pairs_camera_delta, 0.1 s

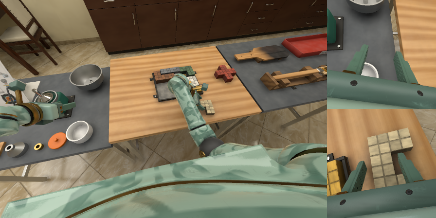R 202 -32 654, 67 34 66, 7 85 -52, 61. L -404 -17 496, 3 -24 97, 100 5 -2, 50. Base. Camera 574, 0 -51 -86

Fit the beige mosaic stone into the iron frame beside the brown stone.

R: position x=+0 y=+1 z=+0 rotation rx=+0.3 ry=-0.1 rz=+0.0 | L: position x=+0 y=+0 z=+0 | base forward=+0 left=+0 turn_left=+0.0
